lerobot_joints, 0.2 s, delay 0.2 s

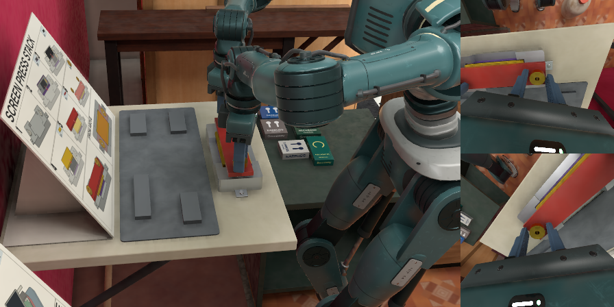R joints 61 33 -75 114 -113 98 108, 376 -93 63, 0 0 -100, 52 85 0, 36. L joints 93 29 -111 115 84 -71 -110, 370 83 65, 0 0 -100, 27 96 0, 36. Torso joints 436. Base. Camera 529 1063 759, -12 -82 -57, -99 12 3
{"right_j1.pos": 61.2, "right_j2.pos": 32.5, "right_j3.pos": -75.1, "right_j4.pos": 114.5, "right_j5.pos": -112.8, "right_j6.pos": 98.2, "right_j7.pos": 108.5, "right_grip.pos": 33, "left_j1.pos": 93.2, "left_j2.pos": 29.4, "left_j3.pos": -110.8, "left_j4.pos": 114.9, "left_j5.pos": 84.3, "left_j6.pos": -71.3, "left_j7.pos": -109.9, "left_grip.pos": 32, "t1.pos": 436.4, "forward.pos": 0.0, "left.pos": 0.0, "turn_left.pos": 0.0}

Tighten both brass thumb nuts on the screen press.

{"right_j1.pos": 66.0, "right_j2.pos": 33.4, "right_j3.pos": -80.3, "right_j4.pos": 114.3, "right_j5.pos": -109.9, "right_j6.pos": 94.3, "right_j7.pos": 59.3, "right_grip.pos": 33, "left_j1.pos": 91.5, "left_j2.pos": 29.8, "left_j3.pos": -109.0, "left_j4.pos": 114.8, "left_j5.pos": 83.2, "left_j6.pos": -72.9, "left_j7.pos": -59.7, "left_grip.pos": 32, "t1.pos": 437.0, "forward.pos": -0.2, "left.pos": 0.0, "turn_left.pos": 0.0}
